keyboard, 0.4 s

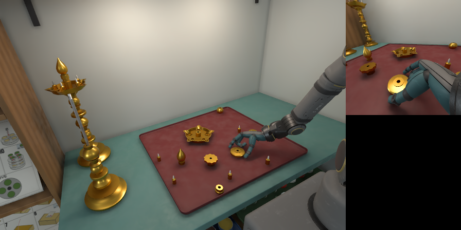R 212 500 595, -66 64 -40, -52 0 86, 45, tips 13 0 105, 13 79 106, 5 37 63. Base. Camera 1378, -5 47 88, 100 10 0

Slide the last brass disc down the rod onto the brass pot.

> x6 thumb 0 6 0 index 0 -5 0
